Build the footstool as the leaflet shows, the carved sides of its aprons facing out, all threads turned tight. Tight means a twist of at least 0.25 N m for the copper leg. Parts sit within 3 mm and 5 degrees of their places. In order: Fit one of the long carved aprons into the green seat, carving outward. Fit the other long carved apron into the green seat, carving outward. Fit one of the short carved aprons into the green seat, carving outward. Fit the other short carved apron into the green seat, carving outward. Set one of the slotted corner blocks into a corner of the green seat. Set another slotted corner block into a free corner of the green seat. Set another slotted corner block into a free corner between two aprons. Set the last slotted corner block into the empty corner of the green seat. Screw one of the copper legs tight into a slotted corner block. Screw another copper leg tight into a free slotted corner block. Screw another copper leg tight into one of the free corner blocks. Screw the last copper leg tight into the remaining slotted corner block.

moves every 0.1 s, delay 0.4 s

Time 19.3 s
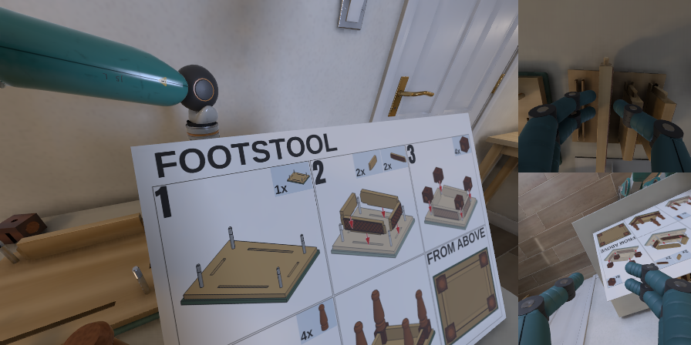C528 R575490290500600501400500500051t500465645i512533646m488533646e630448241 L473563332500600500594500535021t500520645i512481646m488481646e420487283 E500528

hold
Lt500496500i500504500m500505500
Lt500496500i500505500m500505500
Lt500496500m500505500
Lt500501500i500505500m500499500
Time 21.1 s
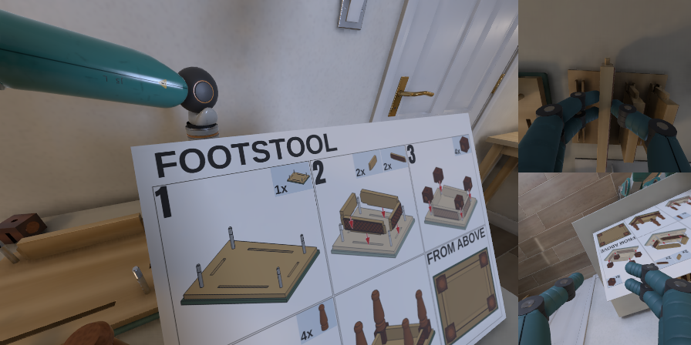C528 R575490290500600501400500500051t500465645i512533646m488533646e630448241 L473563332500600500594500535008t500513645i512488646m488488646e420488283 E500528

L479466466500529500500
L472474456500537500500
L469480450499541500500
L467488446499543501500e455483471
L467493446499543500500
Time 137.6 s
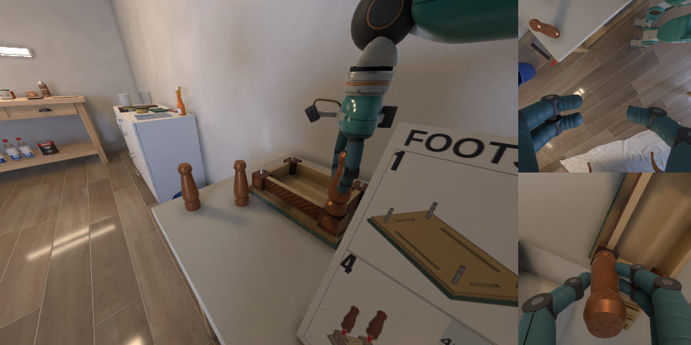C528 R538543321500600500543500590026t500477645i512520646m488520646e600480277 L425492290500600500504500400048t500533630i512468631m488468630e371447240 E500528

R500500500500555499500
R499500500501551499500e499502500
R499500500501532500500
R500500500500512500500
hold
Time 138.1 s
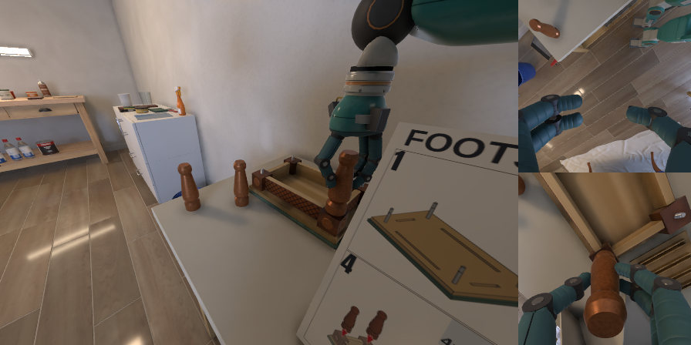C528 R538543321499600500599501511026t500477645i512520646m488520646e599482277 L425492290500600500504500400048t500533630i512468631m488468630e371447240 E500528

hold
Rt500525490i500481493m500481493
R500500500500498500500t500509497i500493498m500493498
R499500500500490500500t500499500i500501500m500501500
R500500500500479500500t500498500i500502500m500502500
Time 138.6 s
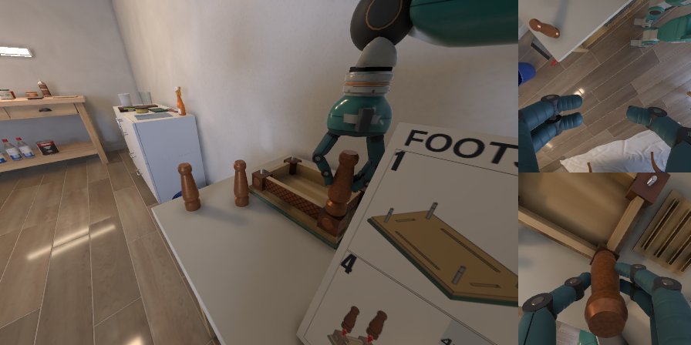C528 R538543321500600500596500473026t500477645i512520647m488521646e599483277 L425492290500600500504500400048t500533630i512468631m488468630e371447240 E500528

R500500500500464501500t500497500i500503500m500503500
R500500500499452501500t500496500i500503500m500503500
R500500500499446500500t500496500i500505500m500505500e500494501
R500500500500444500500t500498500m500504500
R500500500500444500500m500502500
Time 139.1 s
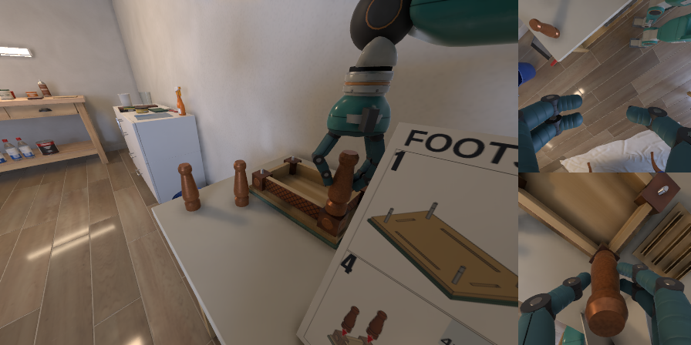C528 R538543321500600500600500495031t500474645i512523647m488523647e599483277 L425492290500600500504500400048t500533630i512468631m488468630e371447240 E500528

R500500500499445500500
R500500500499445500500
R501500500500444500500e501494501
R501500500500444500500
R500500500500445500500
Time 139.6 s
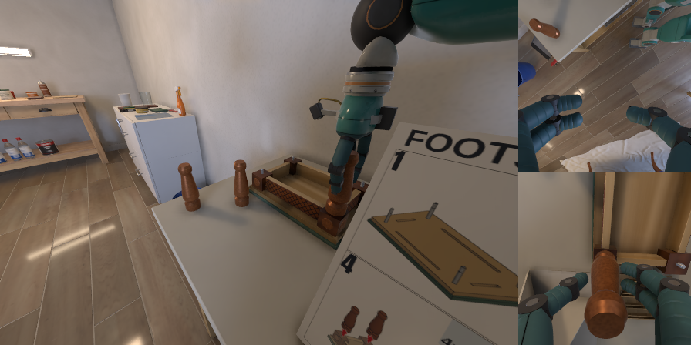C528 R538543321500600500558500581040t500471645i512528647m488528647e599481277 L425492290500600500504500400048t500533630i512468631m488468630e371447240 E500528

R500500500499445500500
R500500500499445500500
R500500500499444500500e500495500
R500500499500447500500
R500499500500467500500
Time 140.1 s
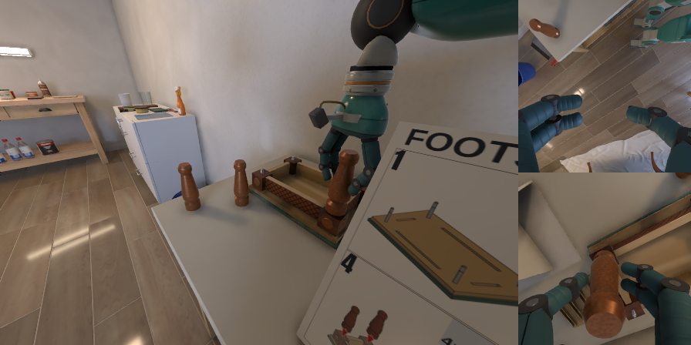C528 R538542321500600500461500592040t500471645i512528647m488528647e600479277 L425491290500600500504500400048t500533630i512468631m488468630e371447240 E500528

R500501500500488500500
hold
hold
Rt500504500i500495500m500495500
Rt500505500i500494500
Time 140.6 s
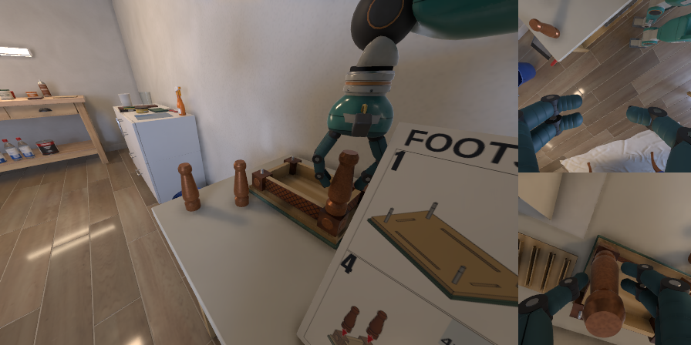C528 R538543321500600500407500536040t500471645i512528647m488528647e600477277 L425492290500600500504500400048t500533630i512468631m488468630e371447240 E500528

Ri500494500m500495500
Rt500499500i500494500m500494500
R499500500500501500500t500499500i500494500m500495500
Rt500502500i500498500m500499500
Rt500515496i500491497m500492497
R501500500500503500500t500527490i500483493m500483493
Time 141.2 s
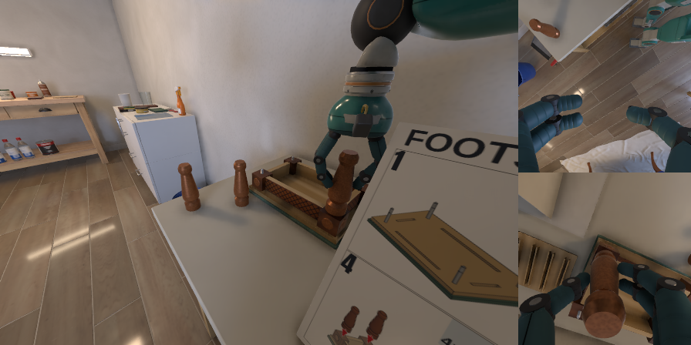C528 R538543321500600500406500535032t500474645i512523647m488523647e600477277 L425492290500600500504500400048t500533630i512468631m488468630e371447240 E500528

R500500500500512500500t500533484i500476489m500476490
R500500500500524500500i500476489m500476490
R500500500500538500500t500532484i500474489m500475489
R500500500500549500500e500500500
R500500500500554500500
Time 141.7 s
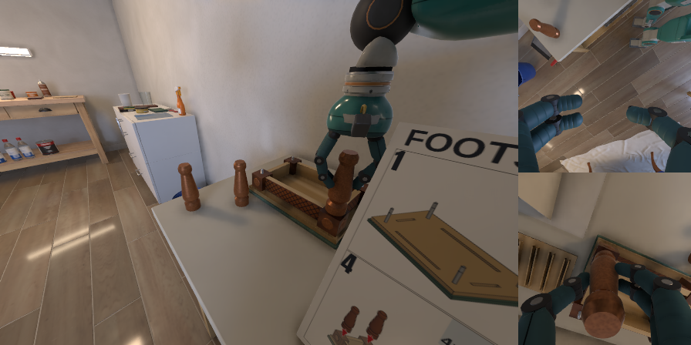C528 R538543321500600500407500538027t500476645i512520647m488520647e599477277 L425492290500600500504500400048t500533630i512468631m488468630e371447240 E500528

R499500500501554500500
R499500500501555500500
R500500500500555500500
R500500500500555500500
R500500500500555500500e500500500
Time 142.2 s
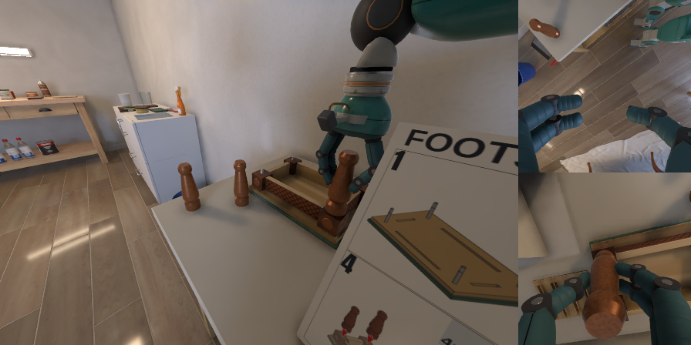C528 R538543321500600500455500589026t500477645i512520647m488520646e600478277 L425492290500600500504500400048t500533630i512468631m488468630e371447240 E500528

R500500500501555500500
R499500500501555500500
R499500500500555500500
R500500500500554500500
R500500500500555500500
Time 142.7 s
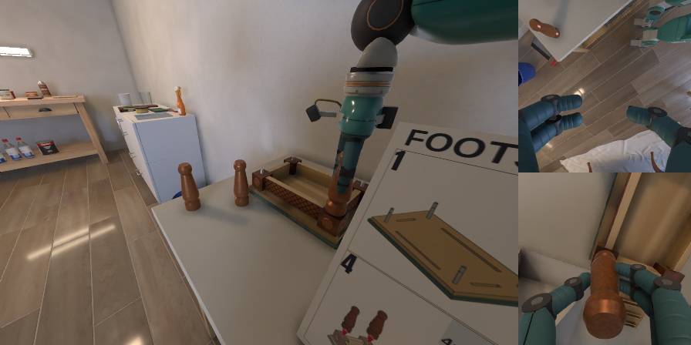C528 R538543321500600500552500585026t500477645i512520647m488520646e600480277 L425492290500600500504500400048t500533630i512468631m488468630e371447240 E500528

R499500500501551500500e500501500
R499500500500533500500
R499499500500512500500
hold
hold
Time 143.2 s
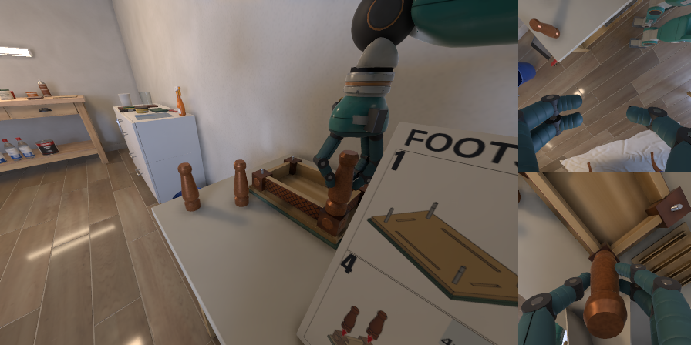C528 R538543321500600500600500502026t500477645i512520647m488520646e600483276 L425492290500600500504500400048t500533630i512468631m488468630e371447240 E500528

Rt500524490i500480492m500480493
R500500500500498500500t500509497i500493498m500493498
R500500500500490500500t500499500i500501500m500501500
R500500500500479500500t500498500i500502500m500502500
R500500500500464500500t500497500i500502500m500503500
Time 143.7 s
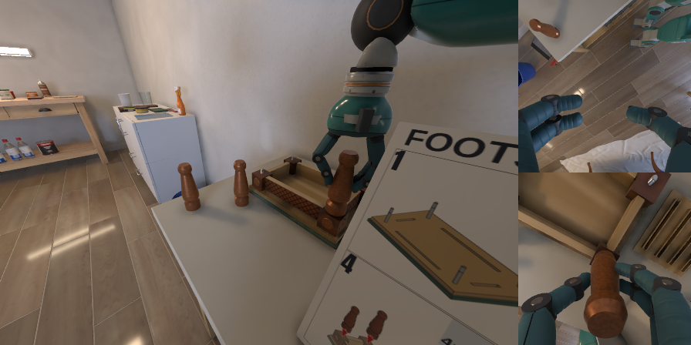C528 R538543321500600500596500473026t500477645i512520647m488520646e599483277 L425491290499600500504500400048t500533630i512468631m488468630e371447240 E500528

R500500500499452500500t500496500i500503500m500503500
R500500500499446500500t500495500i500506499m500505499
R500500500500444500500t500498500i500504499e500494501
R501500500500444500500m500502500
R501500500499445500500
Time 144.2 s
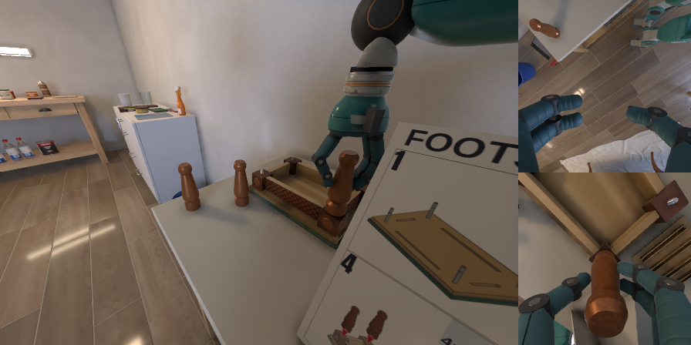C528 R538543321500600500599500512033t500474645i512524647m488524647e600482277 L425491290500600500504500400048t500533630i512468631m488468630e371447240 E500528

R500501500499444500500
R500500500500444500500
R500499500500444500500e501494501
R500499500499445500500
R500500500499445500500
